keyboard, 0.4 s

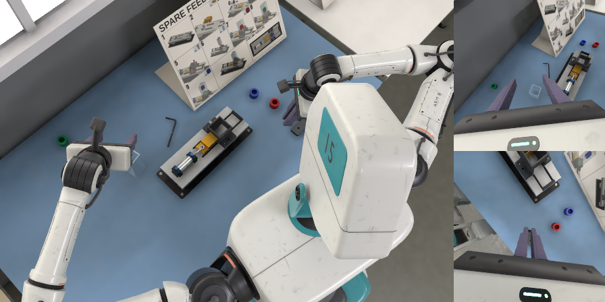R 221 1099 554, -17 99 -1, -4 0 100, 8. L -230 979 434, 4 77 64, 100 0 -5, 72. Base. Camera 1197, 4 92 38, 100 -4 0

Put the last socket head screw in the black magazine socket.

R> a57 r5 s18 e15 j1 x8
